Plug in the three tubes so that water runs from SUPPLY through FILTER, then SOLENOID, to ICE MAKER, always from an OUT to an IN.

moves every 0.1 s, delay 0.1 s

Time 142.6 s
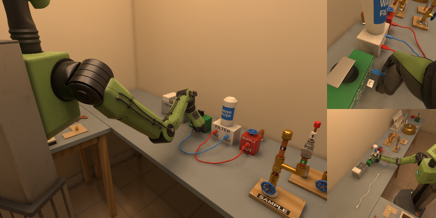C523 R548631484503588547563535430007t518531607i518563608m506544574r490540566e498595415

Rt500502500i501495500
Ri501495500
Rt500502500i501495500
Rt500503500i500499500
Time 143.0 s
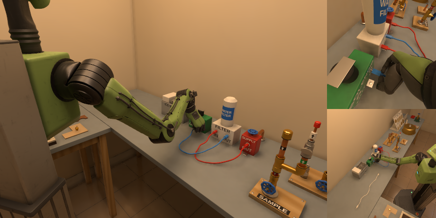C523 R548631484503588547563535430002t518534607i519558608m506544574r490540566e498595415

Rt500503500
Rt500499499i500498499
Rt501509494i502488493m500500499r500500498
Rt502515490i504483489m500500497r500500497
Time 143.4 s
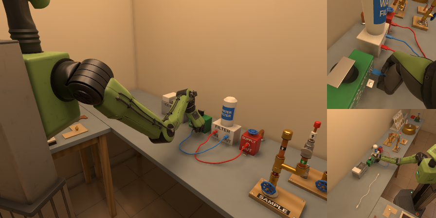C523 R548631484503588547563535430000t518535606i519557608m506544574r490540566e498595414

Ri503484490
R501499501t502516491m500500497r500500497
R502499501501500499500i504484490m500500497r500500497
R504498503t502518489i504482488m500500497
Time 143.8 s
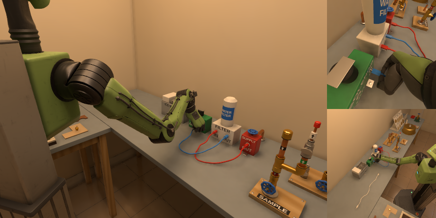C523 R548631484503588547563535430000t518536606i519556608m507544570r490540563e498595415

R506498504t503521486i505479485m500500497r500500497
R507498505t504524483i506476481m500500497
Rt505527480i507474478m500500497r500501497
Rt506529477i508472475m500500497r500501497
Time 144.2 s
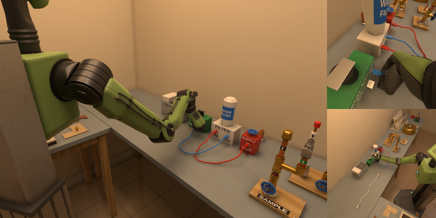C523 R549631484503588547563535430000t516537606i519556608m507544566r490541559e498595415

Rt507531473i508470471m500500497
Rt507531473m500501498r500501498
R505498506501499500500
R507498507i509468470m500501499r500502499
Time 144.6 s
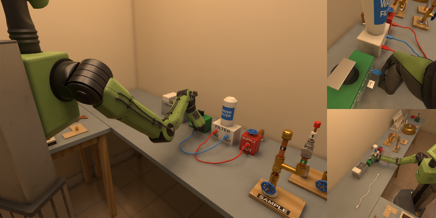C523 R549631485503588547563535430000t516539606i518558609m507545563r490542556e498595415

R508498508
R510498509
hold
hold
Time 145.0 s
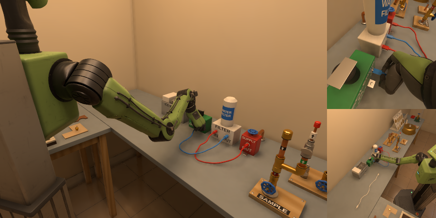C523 R549631485503588547563535430000t515540605i518559608m507545563r490543556e498594416

R510499509
hold
R510499510501499500500
hold
R510500510
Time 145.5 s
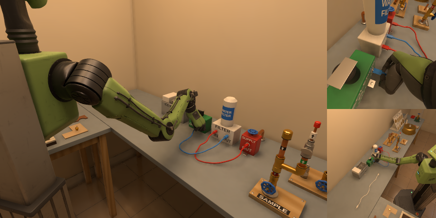C523 R549631485503588547562535430000t515541605i518559608m507545563r490543556e498594416

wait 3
R510498510
R509498510
R509498511502499500500
R509497511
R509497511t508527475i509466473
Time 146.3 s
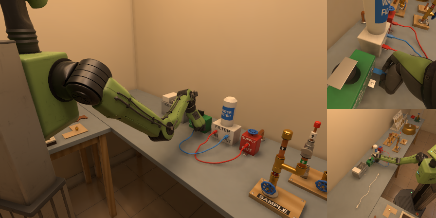C523 R549631485503588548562536430000t515541605i518559607m507545563r490543556e498594416

hold
hold
R508497511
hold
R508497511
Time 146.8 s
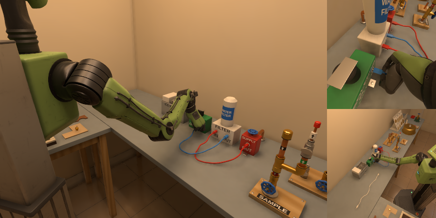C523 R549631486503588548562536430000t515542605i518560607m507545563r490543556e498594417

R508497511
R508497512
R507497512
hold
hold
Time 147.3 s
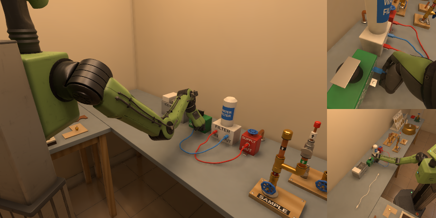C523 R549631487503588548562537430000t516543604i518560607m507545563r490543556e498594417

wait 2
R504498504
R502498500500498499500
R501498498
R500498497499499499500
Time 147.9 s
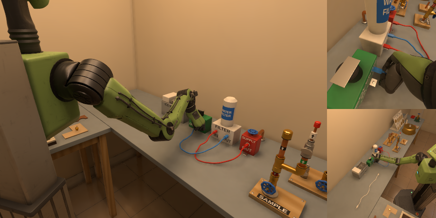C523 R549631487503588548563536431000t516543604i518559607m507545563r490543556e498594416

R499498497
hold
hold
Rt506525477i508468475
Rt504517485i506474482m500499503r500499502
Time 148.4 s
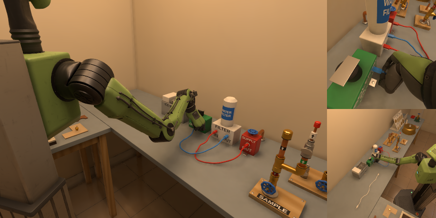C523 R549631486503588548563536431000t517543604i518559607m507545563r490543556e498595416

R499499497t502501498i502492496m500498507r500497506
Rt500486503i499507500m500499507r500498506
Rt500484504i498511501m500499508r500497507
Rt499484503i498512500m500500506r500499506
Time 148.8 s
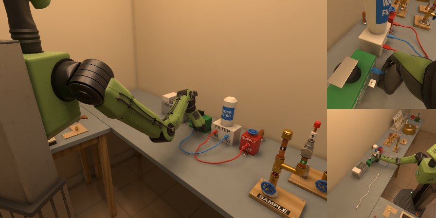C523 R549631486503588548563536431007t518532607i518563607m507544570r490540562e498595415

Rt500493500i499506501
Rt500500499i500501500
Rt500502499i500498500
R500499499
